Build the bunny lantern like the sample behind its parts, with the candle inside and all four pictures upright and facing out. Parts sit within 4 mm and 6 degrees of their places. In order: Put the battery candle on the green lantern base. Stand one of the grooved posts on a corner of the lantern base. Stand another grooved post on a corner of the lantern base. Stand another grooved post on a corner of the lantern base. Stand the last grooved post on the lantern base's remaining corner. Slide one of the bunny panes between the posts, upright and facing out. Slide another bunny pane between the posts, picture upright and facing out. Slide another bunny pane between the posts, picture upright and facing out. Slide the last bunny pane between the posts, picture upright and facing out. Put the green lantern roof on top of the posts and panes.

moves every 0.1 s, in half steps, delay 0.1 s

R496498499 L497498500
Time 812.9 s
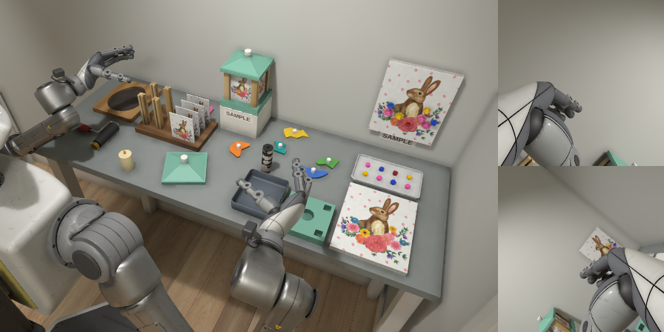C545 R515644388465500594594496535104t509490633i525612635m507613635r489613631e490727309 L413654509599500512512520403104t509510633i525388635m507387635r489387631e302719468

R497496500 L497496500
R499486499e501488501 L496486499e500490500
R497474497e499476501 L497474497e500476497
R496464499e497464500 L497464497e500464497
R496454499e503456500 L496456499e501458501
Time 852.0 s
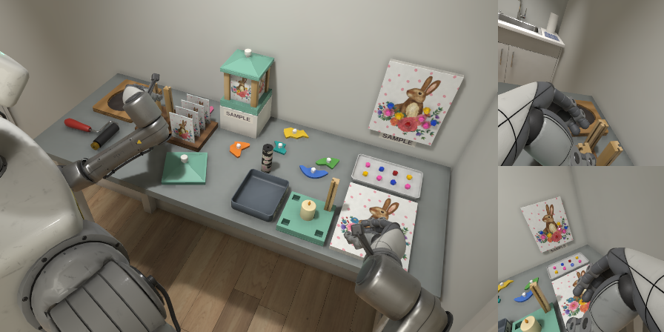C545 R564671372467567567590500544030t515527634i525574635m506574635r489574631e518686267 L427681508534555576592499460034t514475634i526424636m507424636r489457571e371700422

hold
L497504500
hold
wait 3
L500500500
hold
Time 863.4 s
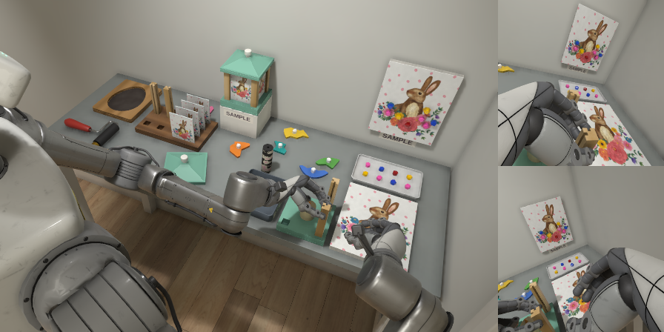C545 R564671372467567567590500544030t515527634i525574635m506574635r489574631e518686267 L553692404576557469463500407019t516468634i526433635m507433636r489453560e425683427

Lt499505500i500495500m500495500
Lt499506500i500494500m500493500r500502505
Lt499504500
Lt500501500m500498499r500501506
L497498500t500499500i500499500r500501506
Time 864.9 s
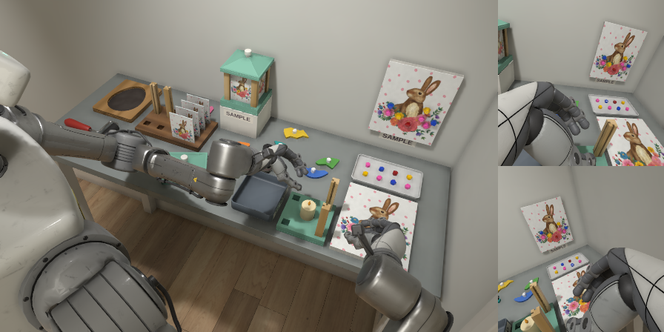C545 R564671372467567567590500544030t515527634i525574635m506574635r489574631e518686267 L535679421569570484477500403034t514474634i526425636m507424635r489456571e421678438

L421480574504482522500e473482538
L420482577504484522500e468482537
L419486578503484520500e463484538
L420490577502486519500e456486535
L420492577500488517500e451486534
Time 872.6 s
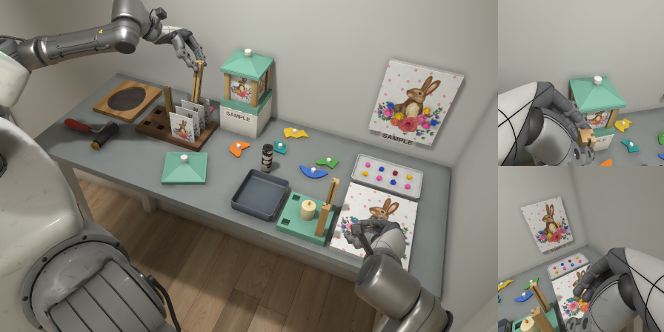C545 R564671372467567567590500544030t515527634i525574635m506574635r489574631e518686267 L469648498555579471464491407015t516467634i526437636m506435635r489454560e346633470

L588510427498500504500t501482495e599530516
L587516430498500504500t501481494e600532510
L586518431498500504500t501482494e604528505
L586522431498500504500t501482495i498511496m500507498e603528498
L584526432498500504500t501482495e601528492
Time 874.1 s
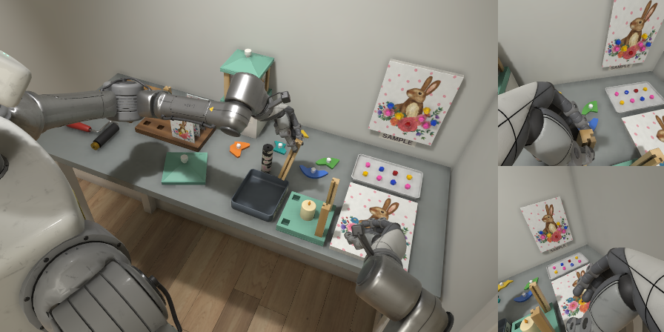C545 R564671372467567567590500544030t515527634i525574635m506574635r489574631e518686266 L539675444544583467467481407015t516467634i525437636m507435635r489454560e421652459

L542540463498500501500t500482495
L518536484t500482495
L502520499t500482495
Lt500481494
Lt500481494
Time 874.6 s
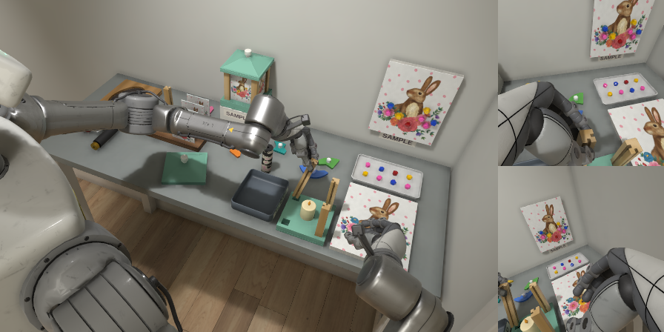C545 R564671372467567567590500544030t515527634i525574635m506574635r489574631e518686267 L547684437543584467467480408015t516467635i525437636m507435635r489454560e431655450

Lt500482494
Lt500482494
Lt500482494
L494500502t500482495
L492500503t500482495
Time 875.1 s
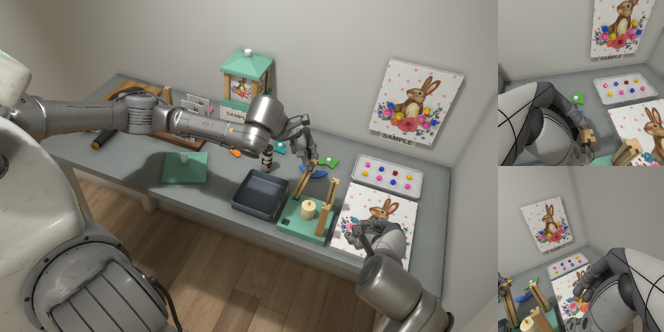C545 R564671372467567567590500544030t515527634i525574635m506574635r489574631e518686266 L547684437544584467467480408015t516467634i525437636m507435635r489454560e431655450

Lt500482495
Lt500482494
Lt500482494
Lt499482494
L497500500500498500500t499482495
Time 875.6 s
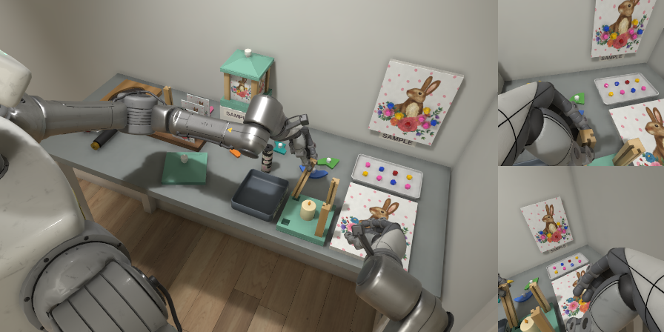C545 R564671372467567567590500544030t515527634i525574635m506574635r489574631e518686267 L547684438544584467467480408015t516467634i525437636m507435635r489454560e431656450

L500506503498496501500t499482495
L501512504497494502500t499482495
L501512502t499482494m500506497
L503510500t499482494
L505504504t499482494
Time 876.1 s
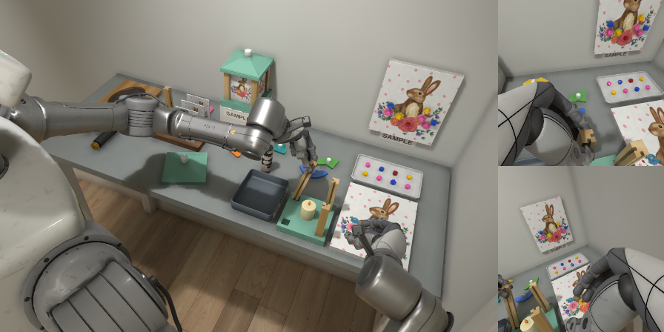C545 R564671372467567567590500544030t515527634i525574635m506574635r489574631e518686267 L548687438544584467471479407015t516467635i525437636m507435635r489454560e432657449

L505500504502500499500t499482495
L500498500502500496500t499482495e501496502
L493500498502500493500t499482495i498512496
L486500498503500490500t499482495
L485498496504500489500t499482495
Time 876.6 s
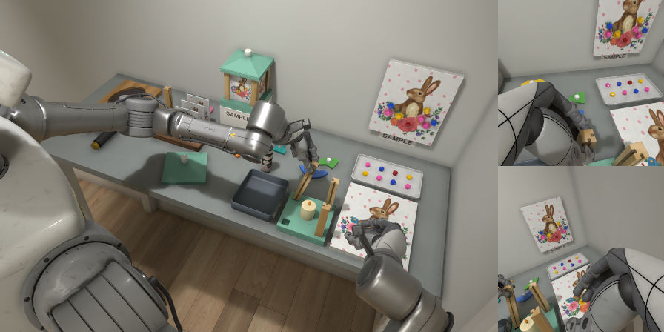C545 R564671372467567567590500544030t515527634i525574635m506574635r489574631e518686267 L548687439546583468470481407015t516467635i526437636m507435635r489454560e431657449

L485498496506500488500t499482495
L485500494506500488500t499482494
L484500495504500489500t499482494
L484500495504500489500t499482494
L482500493504500489500t499482495
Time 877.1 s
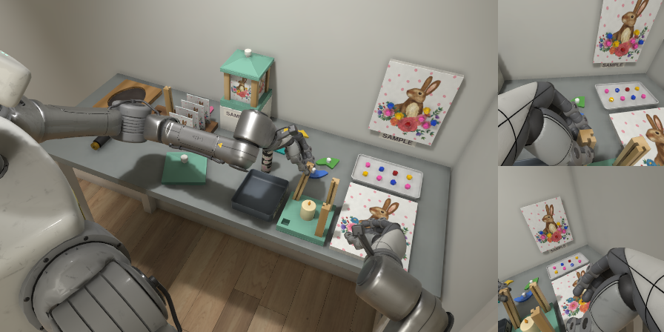C545 R564671372467567567590500544030t515527634i525574635m506574635r489574631e518686267 L545687438554579472469488406015t516467634i526437636m507435635r489454560e425662450

L482502493504500489500t499482495
L482502493503500488500t499482495
L482504493503500488500t499482495
L482502493506500488500t499482495
L484506495506500491500t499482494
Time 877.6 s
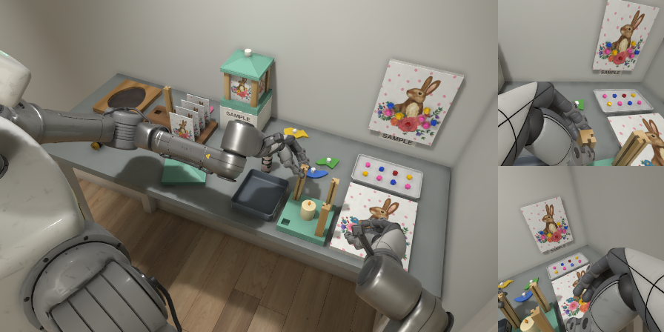C545 R564671372467567567590500544030t515527634i525574635m506574635r489574631e518686267 L542688436562574475468496405015t516467635i526437636m507435635r489454560e419668449

L488512497502502493500t498482494e486510501
L492514496t498482494
Lt498482495
Lt498482495
Lt498482495
Lt498481494
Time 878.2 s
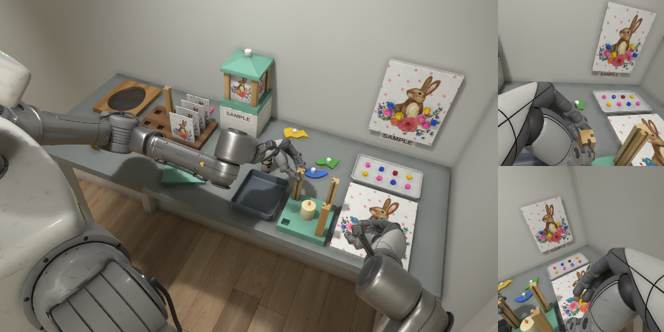C545 R564671372467567567590500544030t515527634i525574635m506574635r489574631e518686267 L540691435565572476467499406015t516467635i526437636m507435635r489454560e415671449

Lt499490497i499506498m500503499
Lt500499500i500501500m500501500
Lt500501500i500499500m500499500
hold
Lt500500499i500499500m500499500
Lt500501500i500499500m500499500
Lt499504500i500495500m500496500
Lt499506500i500491500m500493500r500502505
Lt500503500r500503507
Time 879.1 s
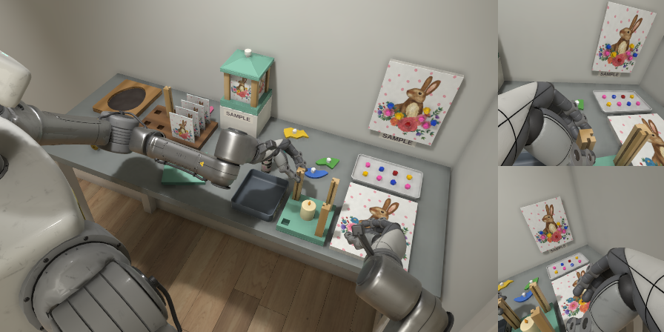C545 R564671372467567567590500544030t515527634i525574635m506574635r489574631e518686267 L540691435565572476467498406024t515472635i526432636m507431635r489454560e415671449

Lt500500499i500496499r500502508
Lr500500506
Lt500499500r500500504
L496490501m499500500
L496472501
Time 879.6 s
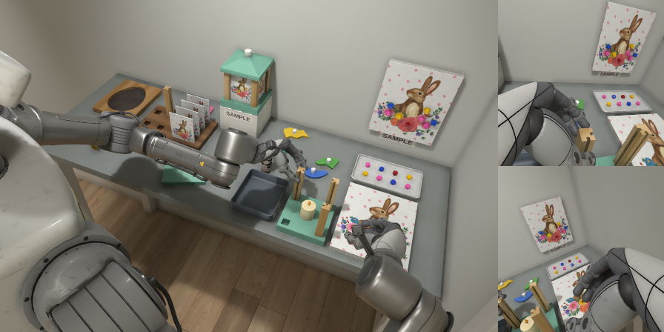C545 R564671372467567567590500544030t515527634i525574635m506574635r489574631e518686267 L540691435565572476467498406030t515473634i526426635m507426635r489457571e415671449

L486456511501496504500t500501500i500498500m500498500
L460454533505488514500e499468526
L437460552507480522500e490464533
L423470565506476525500t500501500e485464534
L419478568506476528500e482466533
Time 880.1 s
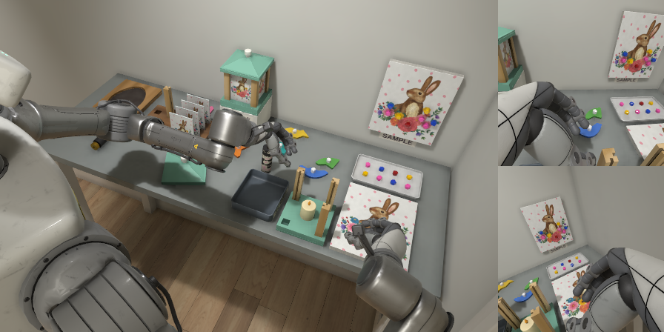C545 R564671372467567567590500544030t515527634i525574635m506574635r489574631e518686267 L530681443559579485477499403033t515474634i526424635m507425635r489457571e414665454

L415482571504476529500e478468531
L417482572503478528500e473470530
L415486573504482525500e464472529
L415490573501484522500e454474529
L413494575502486519500e446478528
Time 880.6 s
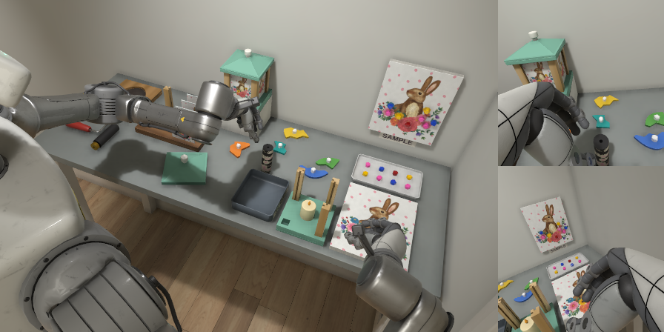C545 R564671372467567567590500544030t515527634i525574635m506574635r489574631e518686267 L508677463541591498497499400034t514474634i526424635m507425635r489457571e406658462

L413496575502490516500e438480527
L413498575500494513500e426480525
L413498575e416480521
L411498574500500503500e405480516
L411500574502504499500e397478512
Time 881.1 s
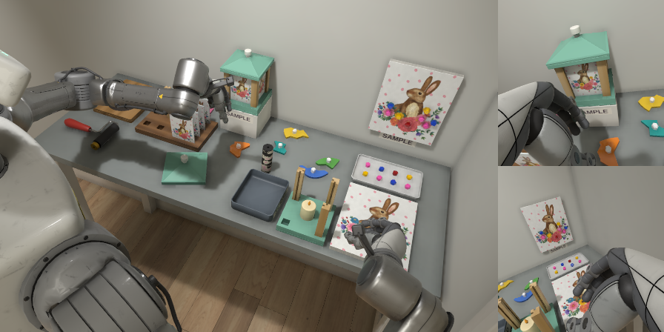C545 R564671372467567567590500544030t515527634i525574635m506574635r489574631e518686266 L485677483531595500503499400034t514474634i526424635m507425635r489457571e387652469

L411500574502508496500e389476505
L411498574501512492500e383474497
L411498574499514488500e380468490
L411500574499518486500e381464481
L411500574500520483500e386460475
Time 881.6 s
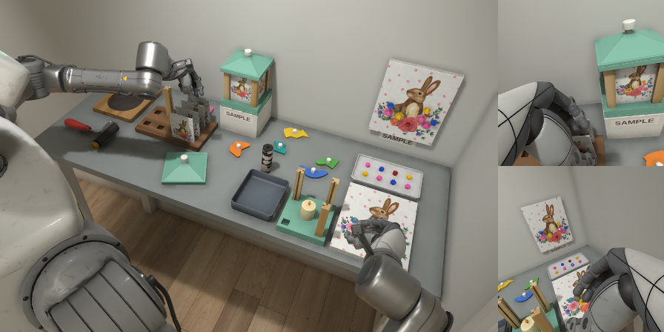C545 R564671372467567567590500544030t515527634i525574635m506574635r489574631e518686267 L462677504537593496493499400034t514474634i526424635m507424635r489457571e356645470

L409500575497522480500
L410500577495526476500
L412500576495528476500
L414502572495528476500
L430508560494522479500
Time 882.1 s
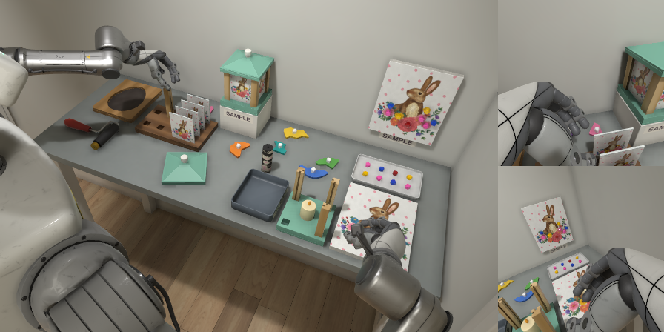C545 R564670372467567567590500544030t515527634i525574635m506574635r489574631e518686267 L439677523551584482469499405034t514474634i526424635m507424635r489457571e329631463

L462520536498510487500
L491528512499502496500
L502520499
L500504497500500500500
hold
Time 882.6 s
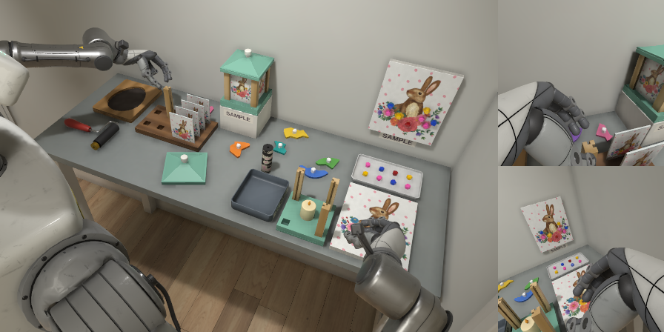C545 R564671373467567567590500544030t515527634i525574635m506574635r489574631e518686267 L432682530556579476462499408034t514474634i526424635m507424635r489457571e327627462

hold
L504506495
L506518495502500499500
L509526496
L508530494e514520505
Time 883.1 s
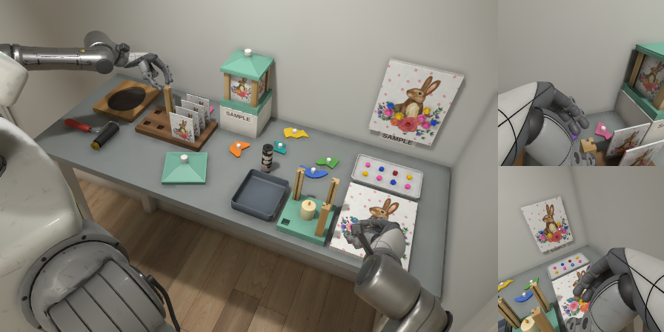C545 R564671372467567567590500544030t515527634i525574635m506574635r489574631e518686267 L433685530557579476461500408034t514474634i526424635m507424635r489457571e327628462

L505528494
L504520495
L500510497
hold
hold
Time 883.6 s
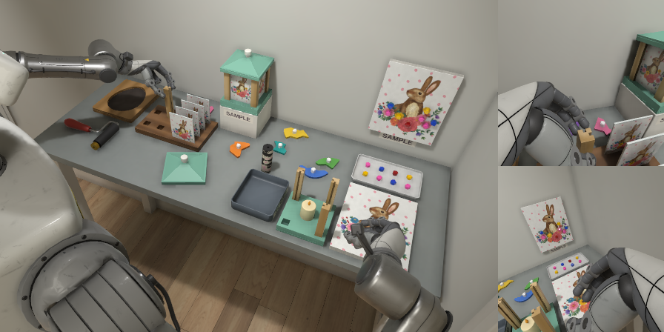C545 R564670372467567567590500544030t515527634i525574635m506574635r489574631e518686267 L434691529557579477461500408034t514474634i526424635m507424635r489457571e329632462

Lt500497500i500501500m500502500
Lt501494500i500504500m500505500
Lm500505500
Lt501495500i500504500m500505500
Lt501496500i500504500m500505500
Lt501496500i500504500m500505500
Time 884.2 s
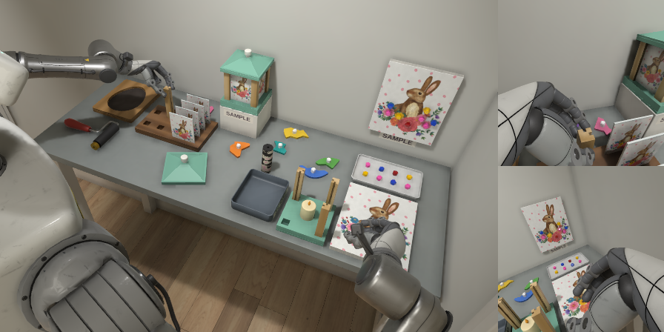C545 R564671372467567567590500544030t515527634i525574635m506574635r489574631e518686267 L434691529557579477461500408021t516467634i526429635m507431636r489457571e328632462

Lt501496500i500504500m500506500
Lt500500499i500504500m500500499
Lt500500499i500505500
Lt501493498i499501499m499504498
Lt502485497i499503499m499508498r500500498
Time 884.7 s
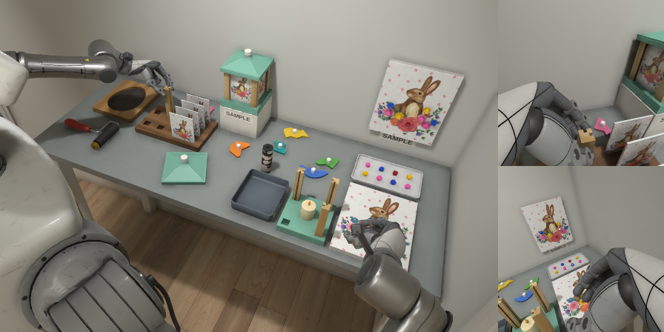C545 R564670372467567567590500544030t515527634i525574635m506574635r489574631e518686267 L434691529557579477461500408018t516468634i526434636m507433635r489457571e328632462

Lt502480495i499505498m499510497r500500497
L500494497t502481494i499508497m500510496r500500497
L500480497t501483494m500511496r500500497
L499460498t501483495r500500497
L499434498498500501500t501483495r500500497
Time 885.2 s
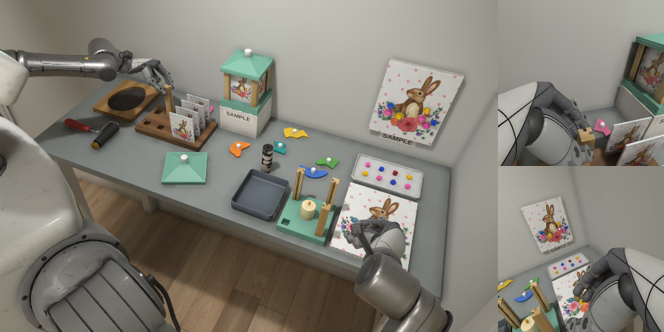C545 R564671373467567567590500544030t515527634i525574635m506574635r489574631e518686267 L435688529557579477461500408015t516465634i526434635m507434636r489457567e328632462

L500410497t501482494i499507498r500499497
L501394494500500503500t501482494r500499497
L503394490499500506500t501482494r500499497
L517398480498500507500t501482494
L534410462498500507500t501482494r500499498
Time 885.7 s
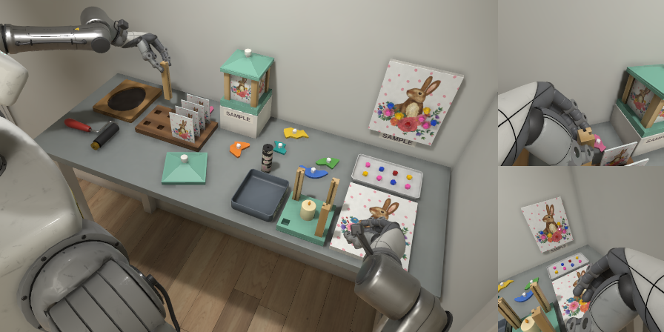C545 R564670372467567567590500544030t515527634i525574635m506574635r489574631e518686267 L435664528555580476462498408015t516465634i526434635m507434636r489455562e326618463

L553438440496498505500t501482494
L565466427498498504500t501482494m499511495r500498499
L572486419498500504500t501482494
L573494418498500504500t501482494
L573498418498500504500t501482494
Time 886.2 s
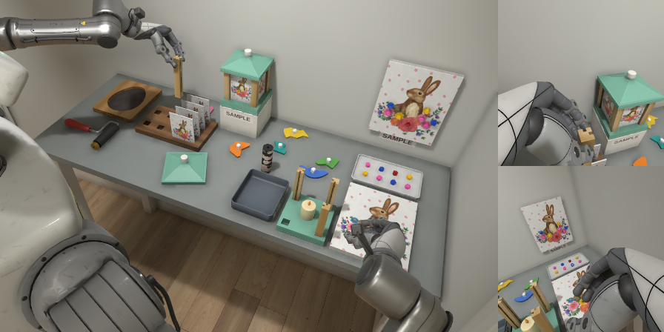C545 R564671372467567567590500544030t515527634i525574635m506574635r489574631e518686267 L451653511551582475463494407015t516465634i526434635m507434636r489453560e331616466

L572498419498500504500t501482494e562532526
L572498419498500504500t501482494e566530525
L572498419498502504500t501482494
L573502418498502504500t501482494
L573504418498500504500t501482494
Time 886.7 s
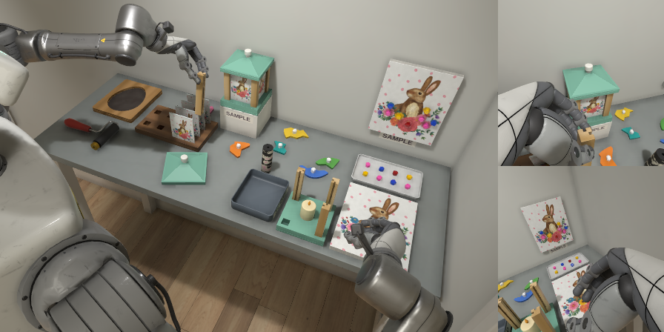C545 R564671372467567567590500544030t515527634i525574635m506574635r489574631e518685267 L471653490547584474464491407015t516465634i526434635m507434636r489453560e347625472

L573506418498500504500t501482494
L570508420498500504500t501483494
L570512420498500504500t501483494e602524506
L570516420499500506500t501483494e604520502
L570520420499500506500t501482495i499506498
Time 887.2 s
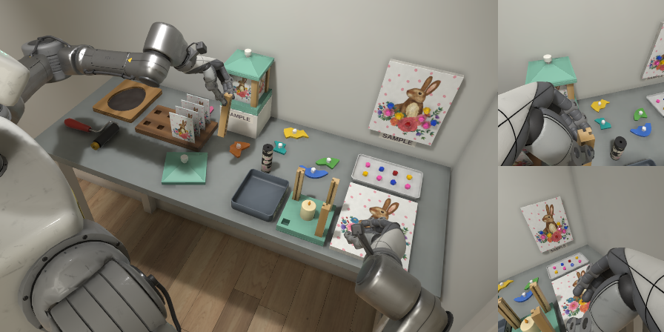C545 R564671372467567567590500544030t515527634i525574635m506574635r489574631e518685267 L490656468544586473465488407015t516465634i526434635m507434636r489453560e372634476

L569524421498500504500t501482495
L569526421498500504500t501482495
L567530423498498504500t501482494m499511495
L567532425498498504500t501482494e596520471
L567536425498500504500t501482494e590518467
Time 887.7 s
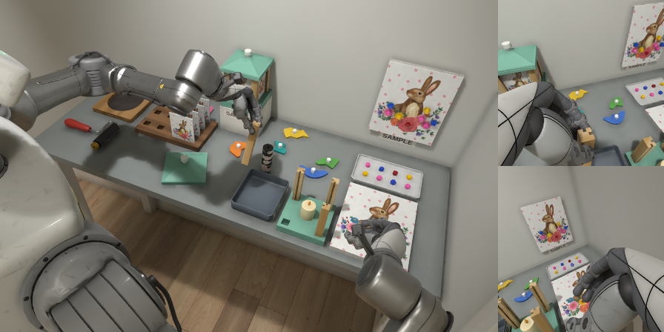C545 R564671372467567567590500544030t515527634i525574635m506574635r489574631e518686267 L510664447540587472467485407015t516465634i526434635m507434636r489453560e399641472

L565536427498500504500t501483494e588518461
L564538425t500483494e588520454
L563536428500500503500t500483495
L563536428498500504500t500483495
L562536429t500483495
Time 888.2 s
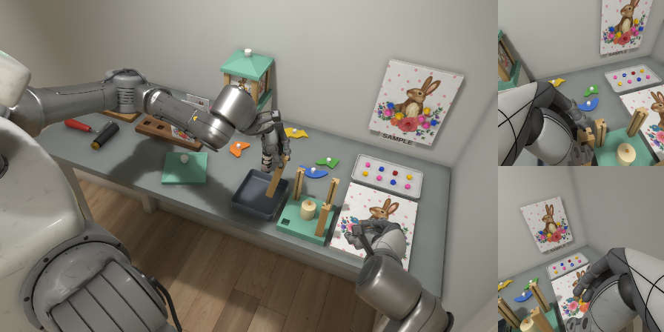C545 R564671372467567567590500544030t515527634i525574635m506574635r489574631e518686266 L528674427536589471467482407015t516465634i526434635m506435635r489453560e423646461

L557536435497500502500t500482495e565512447
L534534459t500482495e541508464
L512532483t500482495
L498520497t500482494
Lt500482494
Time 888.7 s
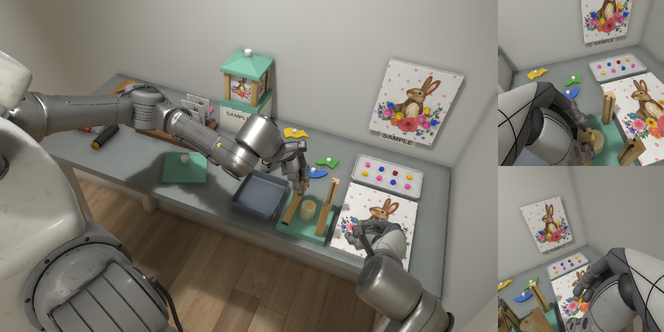C545 R565671372467567567590500544030t515527634i525574635m506574635r489574631e518686267 L539684415534589469468480407015t516465635i526434635m506435635r489453560e436650450

Lt500482494
Lt500483494m500512494
Lt500483494
L497502502501502502500t500483495
L497504502501504502500t500482495m499511495
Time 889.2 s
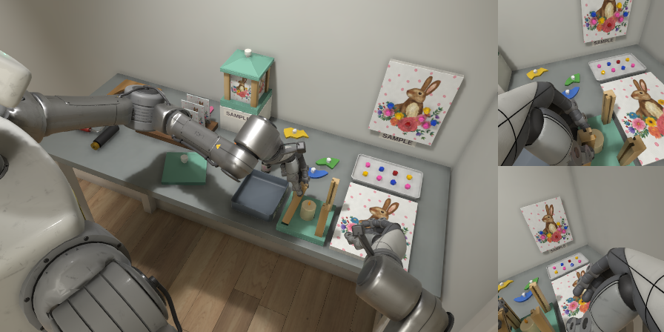C545 R564671372467567567590500544030t515527634i525574635m506574635r489574631e518686267 L538684415534589469467480408015t516466634i526434635m508435635r489453560e436651450

L497504502501506502500t500482495i499505499
L497504502501506502500t500482494
L498506501t500482494
L501508502t500482494
L504506502t500482494
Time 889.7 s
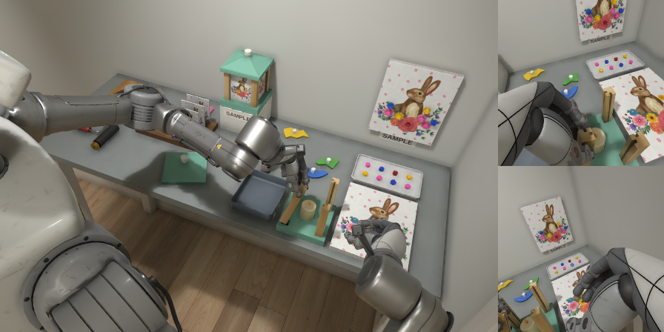C545 R564671372467567567590500544030t515527634i525574635m506574635r489574631e518686267 L539686416532590469464481409015t516465635i526434635m507435635r489453560e435650450

L505502504t500482494
L502500503500500497500t500483494
L496500501504500495500t500483494
L489500498504500492500t500483495i499506498
L486498495504498489500t500483495
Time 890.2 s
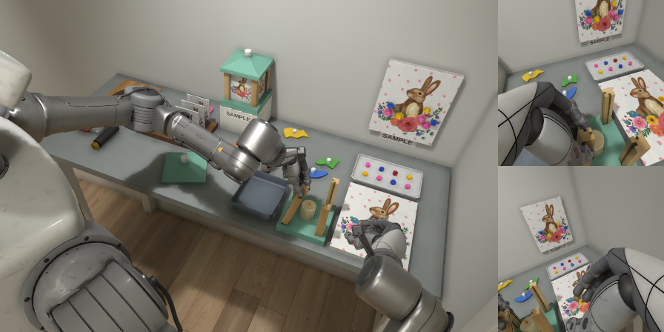C545 R564671372467567567590500544030t515527634i525574635m506574635r489574631e518686267 L540687416534589470464483408015t516465634i526434635m507435635r489453560e435651450

L485498494504500489500t500483495
L484500495504500489500t500482495
L484500495504500489500t500482495
L484502495504500489500t500482495
L482504493504500489500t500482494e484510505
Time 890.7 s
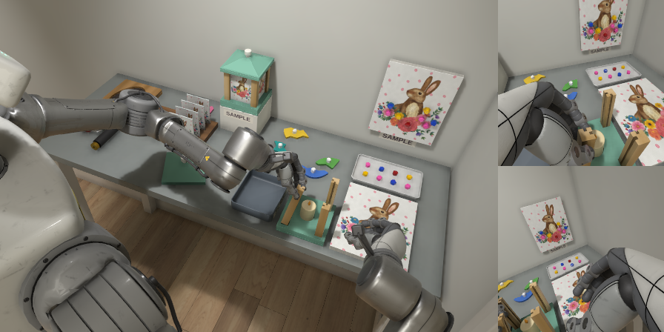C545 R564671372467567567590500544030t515527634i525574635m506574635r489574631e518686267 L537687415543587474463490408015t516466635i526434635m507435635r489453560e431655451

L481506494504500489500t500482494
L481508494504500489500t500482494
L481506494504500489500t499482494
L482504493504500489500t499482494
L482506493504500489500t499482494
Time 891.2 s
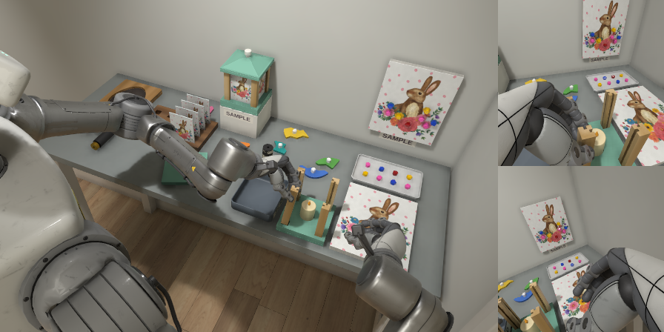C545 R564671372467567567590500544030t515527634i525574635m506574635r489574631e518685267 L533688414551583477462498408015t516466635i526434635m507435635r489453560e426659452

L485514494t499482494
L489520496500500497500t499482494
L494514499t499482494
Lt499482495i499505499
Lt499483495
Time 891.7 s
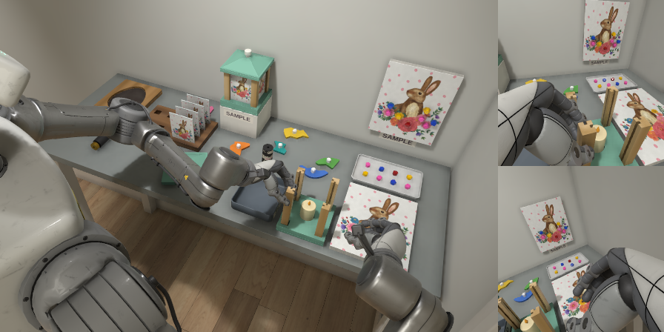C545 R564671372467567567590500544030t515527634i525574635m506574635r489574631e518685267 L531690413555581479462502408015t516466634i526434635m507435635r489453560e422663451

Lt499483494
Lt499482494i499505498
L501494502500500503500t499482494
L505488504498500507500t499483495
L509488506494502512500t499483495
L512490506491502514500t499482495e524472505
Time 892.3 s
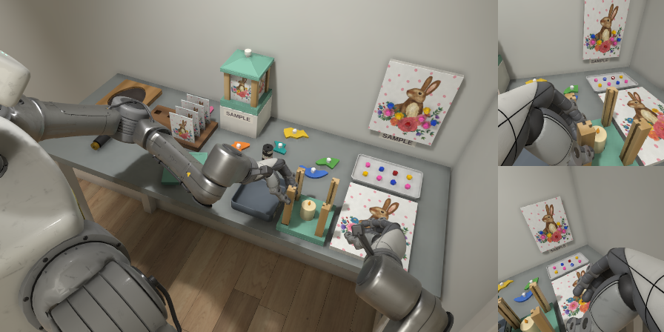C545 R564671372467567567590500544030t515527634i525574635m506574635r489574631e518686267 L532689413552582478462499408015t516466634i525434635m507435635r489453560e423662451

L513492508492502516500t499482495
L513492508492502516500t499482494
L513494508492502516500t499482494
L513494508492502516500t499482494
L509496506494502515500t499483495
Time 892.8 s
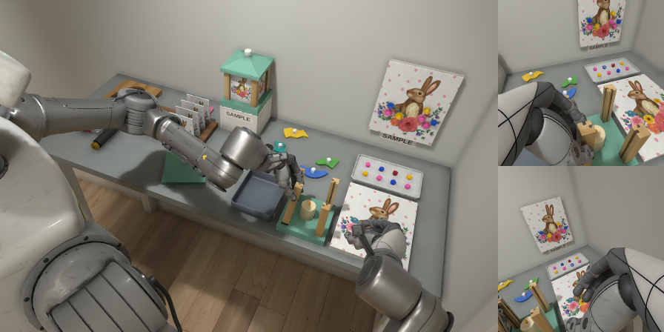C545 R564671372467567567590500544030t515527634i525574635m506574635r489574631e518686267 L536688415539587470461486409015t516466635i525434635m507435635r489453560e429655452

L509494506494502512500t499483495
Lt499483495
Lt499482494
Lt499482494
Lt499482494
L497500500t499483495
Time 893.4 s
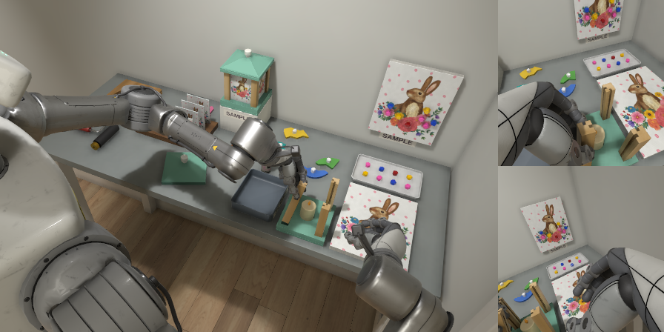C545 R564671372467567567590500544030t515527634i525574635m506574635r489574631e518686267 L537688416532588466461480410015t516466635i525434635m507435635r489453560e433652451

L497502500501500502500t499483495
L497504500502502503500t499483495
L497504500501502504500t499482494
L497504500501502504500t499482494i500505499
L498506501t499482494
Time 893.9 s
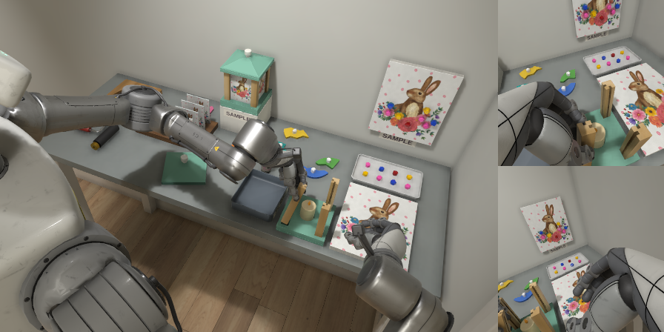C545 R564671372467567567590500544030t515527634i525574635m506574635r489574631e518686267 L537689415530589467461479410015t516466635i525434635m507435635r489453560e433652451

L501508502t498483495m499512495
L504506502t498483494
L505502504t498483494
L504500502500500497500t498482494e503496500
L497500500502500493500t498482494e497500502
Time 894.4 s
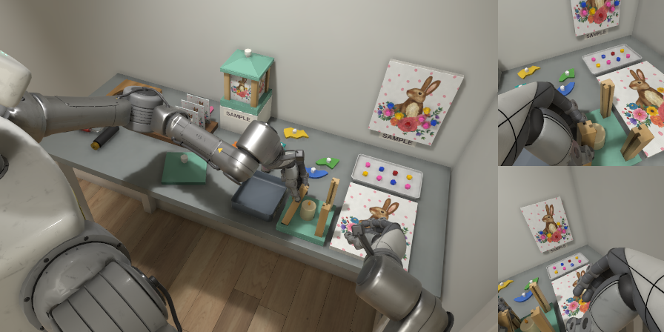C545 R564671372467567567590500544030t515527634i525574635m506574635r489574631e518686267 L539691416529590467461480410015t516466634i526434635m507435635r489453560e434652450

L490500497504500492500t498482494
L485500496504500489500t498483494
L485498496504500489500t498483494
L486498495504500489500t498483495
L487500492504500489500t498483495
